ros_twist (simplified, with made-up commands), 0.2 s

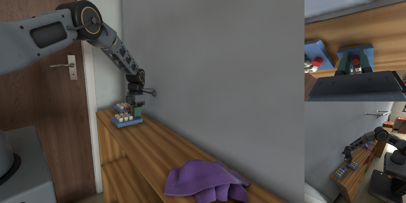R 587 219 44, 0 0 -100, -14 -99 0, 26. Base. Camera 163 -386 318, 64 72 -28, 75 -66 2

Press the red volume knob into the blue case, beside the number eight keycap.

twist: {linear: {x: 0.000, y: 0.000, z: 0.054}, angular: {x: 0.00, y: 0.00, z: 0.00}}
gripper: {position: 0.036}
cmd_vel: {linear: {x: 0.000, y: 0.000}, angular: {z: 0.00}}
